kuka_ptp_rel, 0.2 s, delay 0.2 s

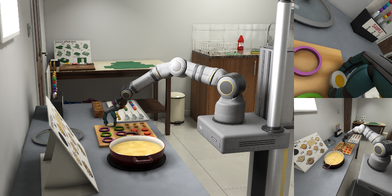R joints 49 71 18 55 -41 22 30, 549 -409 828, 0 1 -100, 71 -70 -1, 38, tips 12 11 105, 18 63 105, 4 62 105. Torso joints 582. Base. Camera 749 1400 1424, -21 -95 -24, -98 22 0

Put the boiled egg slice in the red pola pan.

PTP_REL {A1 0.54, A2 -3.47, A3 0.65, A4 2.37, A5 0.60, A6 1.28, A7 -0.38}
GRIP(21.3)
SET_thumb({thumb_x -0.7, thumb_y 1.0, thumb_z -0.1})
SET_index({index_x 0.1, index_y -1.8, index_z -0.1})
SET_middle({middle_x -0.1, middle_y -2.5, middle_z -0.3})
